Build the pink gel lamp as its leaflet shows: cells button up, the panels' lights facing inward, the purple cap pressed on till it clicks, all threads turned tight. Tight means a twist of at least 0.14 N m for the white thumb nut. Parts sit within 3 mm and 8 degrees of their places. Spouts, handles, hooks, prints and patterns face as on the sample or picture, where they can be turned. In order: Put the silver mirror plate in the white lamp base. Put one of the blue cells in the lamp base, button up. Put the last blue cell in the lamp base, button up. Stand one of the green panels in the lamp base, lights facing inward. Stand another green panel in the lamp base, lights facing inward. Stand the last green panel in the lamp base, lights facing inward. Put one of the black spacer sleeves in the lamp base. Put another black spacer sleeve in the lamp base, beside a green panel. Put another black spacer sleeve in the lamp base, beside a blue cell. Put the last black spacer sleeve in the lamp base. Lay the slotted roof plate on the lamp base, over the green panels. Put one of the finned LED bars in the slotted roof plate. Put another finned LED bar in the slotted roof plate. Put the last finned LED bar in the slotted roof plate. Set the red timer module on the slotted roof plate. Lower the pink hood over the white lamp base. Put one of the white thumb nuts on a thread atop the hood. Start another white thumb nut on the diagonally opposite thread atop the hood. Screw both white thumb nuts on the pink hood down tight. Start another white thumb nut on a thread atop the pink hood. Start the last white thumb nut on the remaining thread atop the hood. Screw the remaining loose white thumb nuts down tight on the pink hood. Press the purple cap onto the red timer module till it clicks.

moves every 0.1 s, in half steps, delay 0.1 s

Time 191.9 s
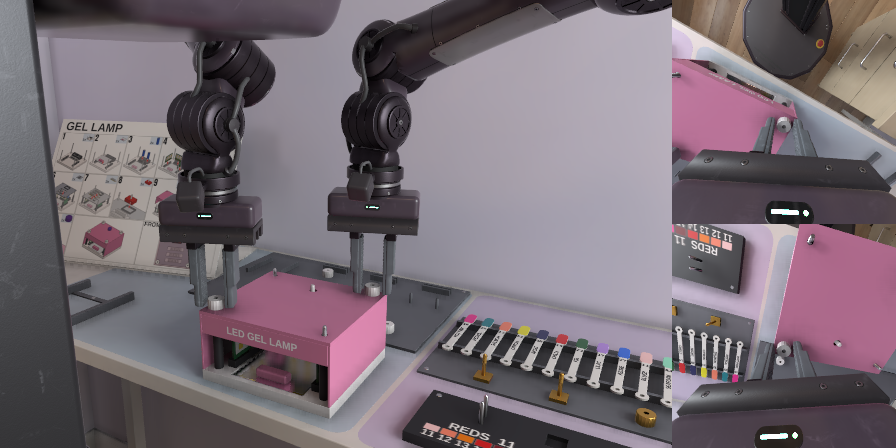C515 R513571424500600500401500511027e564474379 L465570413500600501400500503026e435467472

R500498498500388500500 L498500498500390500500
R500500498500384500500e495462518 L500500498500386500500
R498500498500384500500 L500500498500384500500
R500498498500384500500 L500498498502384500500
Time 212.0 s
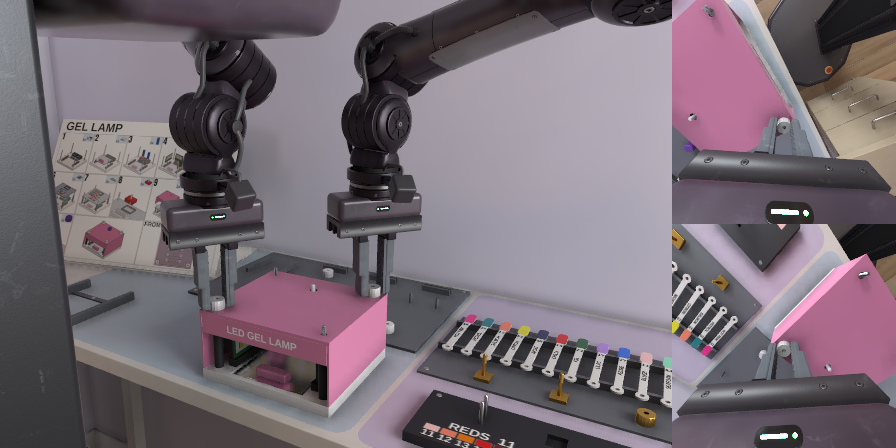C515 R513571424500600500407500464019e564477377 L465571413499600501411500455018e433469472

R500498496500562500500
R500498498500574500500e500506498
R500500496500568500500e500496504
R500500498500542500500
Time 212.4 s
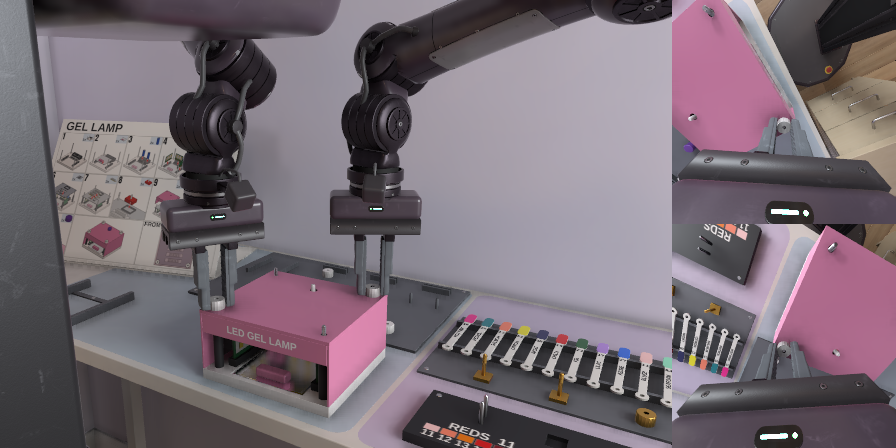C515 R513571424500600500401500512019e564476378 L465571413499600501411500455018e433469472

R500498498500516500500
hold
hold
R500498498502502500510 L500498496500502500510
R500498498502502500508 L500498496500502500508
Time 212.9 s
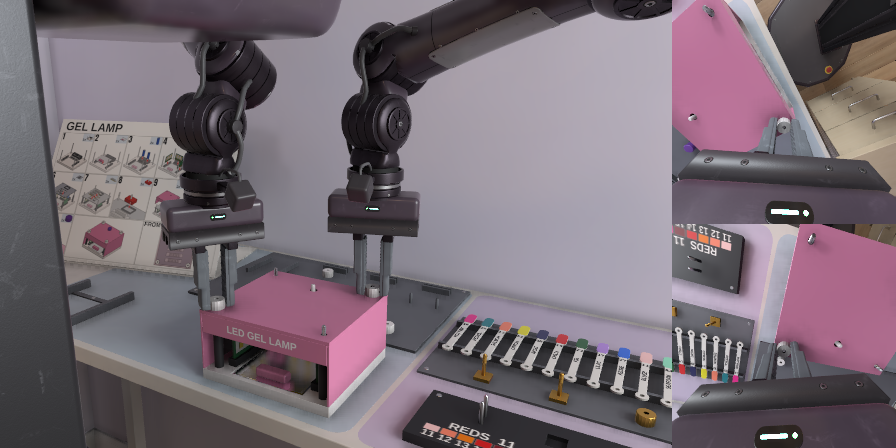C515 R513571424500600500402500518019e564476378 L465571413499600501410500455019e433469472

hold
hold
hold
hold
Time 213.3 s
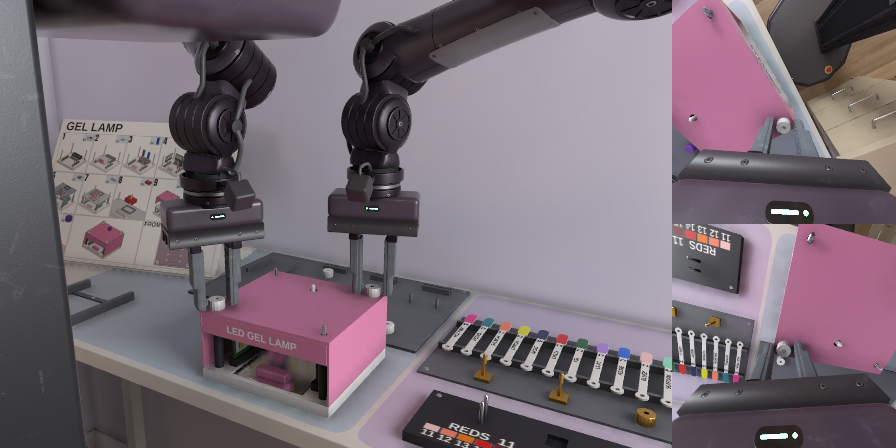C515 R513571424500600500402500519027e564476378 L465571413499600501410500456028e433469472

R500488498500494500500
R500468500500480500500e505468510
R504464508500456500507e503452518
R507476514500424500500e497456520
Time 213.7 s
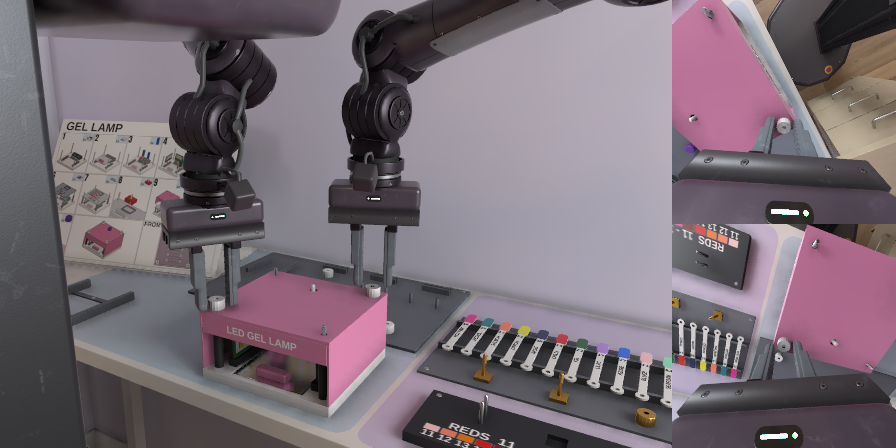C515 R514567425500600500400500507027e565473379 L465571413499600501410500456026e433469472

R507490518500404500500e491466520 L500482500502498500500
R509496520500396500500e489466521 L502452502502494500500
R509498520500396500500e487466521 L509446518500468500506
R509500520500396500500e485466521 L518466543500428500500
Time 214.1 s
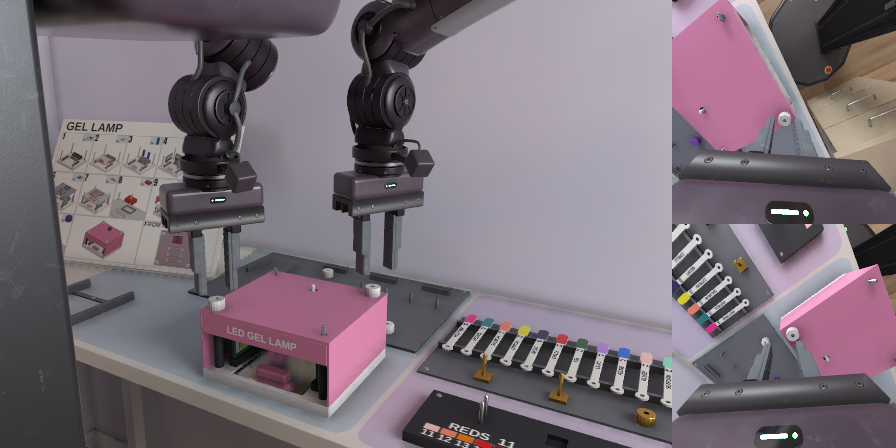C515 R515565430500600500420500440034e563464383 L466564414500600501412500452026e433466472

R509506520500396500500 L523486559500400500500
R509510520500396500500 L525496565500392500500
R509516520502396500500 L528498567500392500500
R509522518502396500500e471480524 L527498565500392500500
